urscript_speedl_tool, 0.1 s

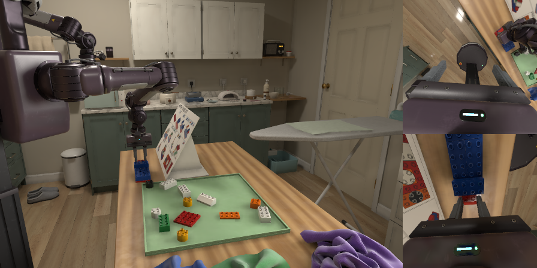R -288 450 1189, 0 100 0, -96 0 -27, 30. L -489 129 1210, 0 100 0, 87 0 -49, 110. Base. Camera 497, 0 27 96, 100 1 0

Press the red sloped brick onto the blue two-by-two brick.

speedl(in_tool([0.000, 0.000, 0.000, 0.00, 0.00, 0.00]), a=5) # right
rq_move(161) # right
speedl(in_tool([0.000, 0.000, 0.000, 0.00, 0.00, 0.00]), a=5) # left
rq_move(0) # left
set_base([0.000, 0.000, 0.00])
